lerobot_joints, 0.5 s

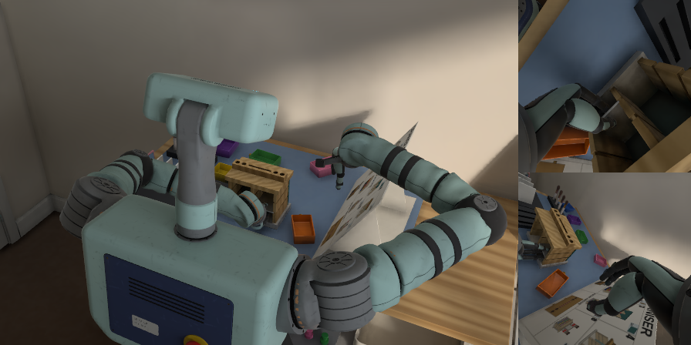R joints 86 59 -66 110 84 -75 72, 541 -92 1041, 8 4 -100, 90 42 9, 40, tips 13 13 105, 18 66 106, 3 66 105. L joints 68 39 -84 96 42 -80 -64, 585 117 839, 99 2 -14, 14 -2 99, 3, tips 12 -31 105, 18 -46 106, 3 -46 105. Torso joints 246. Base. Camera -504 -352 1799, 75 33 -58, 42 -91 2
{"right_j1.pos": 86.0, "right_j2.pos": 58.9, "right_j3.pos": -66.0, "right_j4.pos": 110.0, "right_j5.pos": 83.6, "right_j6.pos": -74.5, "right_j7.pos": 72.2, "right_grip.pos": 50, "right_thumb_x.pos": 12.8, "right_thumb_y.pos": 12.8, "right_thumb_z.pos": 104.5, "right_index_x.pos": 18.0, "right_index_y.pos": 65.5, "right_index_z.pos": 105.5, "right_middle_x.pos": 3.1, "right_middle_y.pos": 66.2, "right_middle_z.pos": 105.0, "left_j1.pos": 68.4, "left_j2.pos": 39.2, "left_j3.pos": -84.4, "left_j4.pos": 96.4, "left_j5.pos": 42.3, "left_j6.pos": -80.4, "left_j7.pos": -63.8, "left_grip.pos": 3, "left_thumb_x.pos": 12.4, "left_thumb_y.pos": -30.9, "left_thumb_z.pos": 105.0, "left_index_x.pos": 18.0, "left_index_y.pos": -46.0, "left_index_z.pos": 105.8, "left_middle_x.pos": 3.4, "left_middle_y.pos": -46.0, "left_middle_z.pos": 105.4, "t1.pos": 246.0, "forward.pos": 0.0, "left.pos": 0.0, "turn_left.pos": 0.0}

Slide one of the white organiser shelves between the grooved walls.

{"right_j1.pos": 86.0, "right_j2.pos": 59.0, "right_j3.pos": -66.0, "right_j4.pos": 110.1, "right_j5.pos": 83.6, "right_j6.pos": -74.5, "right_j7.pos": 72.2, "right_grip.pos": 51, "right_thumb_x.pos": 12.9, "right_thumb_y.pos": 12.9, "right_thumb_z.pos": 104.5, "right_index_x.pos": 18.0, "right_index_y.pos": 65.6, "right_index_z.pos": 105.5, "right_middle_x.pos": 3.6, "right_middle_y.pos": 66.5, "right_middle_z.pos": 104.9, "left_j1.pos": 68.4, "left_j2.pos": 39.3, "left_j3.pos": -84.4, "left_j4.pos": 96.5, "left_j5.pos": 42.3, "left_j6.pos": -80.4, "left_j7.pos": -63.8, "left_grip.pos": 16, "left_thumb_x.pos": 12.4, "left_thumb_y.pos": -25.6, "left_thumb_z.pos": 104.0, "left_index_x.pos": 17.9, "left_index_y.pos": -52.5, "left_index_z.pos": 105.7, "left_middle_x.pos": 3.3, "left_middle_y.pos": -51.6, "left_middle_z.pos": 105.4, "t1.pos": 246.0, "forward.pos": -0.1, "left.pos": -0.2, "turn_left.pos": 0.0}
